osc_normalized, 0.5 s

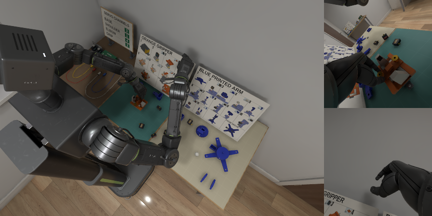R 583 -146 391, 63 56 -54, 68 -7 73, 11, tips 13 23 104, 13 56 105, 6 36 62, -9 33 56, -18 34 49. L 407 27 79, 1 -1 -100, 15 99 -1, 5, tips 13 -28 105, 13 -52 106, 6 -38 54, -8 -35 48, -18 -34 44. Base. Camera 80 -445 1049, 32 29 -90, 61 -79 -4

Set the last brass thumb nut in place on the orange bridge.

[0.000, 0.000, 0.000, 0.000, 0.000, 0.000, 0.74, 0.000, 0.000, 0.000, 0.000, 0.000, 0.000, 0.000, 0.000, 0.000, 0.000, 0.000, 0.000, 0.000, 0.000, 0.000, -0.001, -0.002, -0.002, 0.000, 0.000, 0.000, 0.73, -0.004, 0.087, 0.017, -0.006, -0.094, 0.019, 0.000, 0.000, 0.013, 0.003, -0.002, 0.015, -0.001, 0.003, 0.008, 0.000, 0.000, 0.000]
